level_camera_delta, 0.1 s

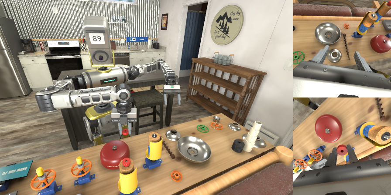R -93 446 517, 0 100 1, 100 0 4, 31. L 182 438 794, 4 71 -70, -100 0 -5, 79. Base. Camera 685, 1 45 89, 100 -2 0

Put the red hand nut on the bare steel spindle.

R540485502499481499490 L500500500500500500500 B500500500
